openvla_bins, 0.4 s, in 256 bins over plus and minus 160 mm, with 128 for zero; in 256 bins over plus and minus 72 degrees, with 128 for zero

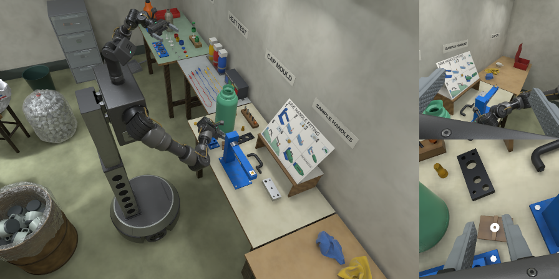R 95 -24 1858, 62 35 71, 30 73 -62, 34. L -228 -592 1549, 74 57 -36, -67 60 -43, 110. Base. Camera 1505, 3 -65 -76

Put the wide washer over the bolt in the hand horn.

128 142 144 128 128 128 79 128 128 128 128 128 128 255 128 128 128
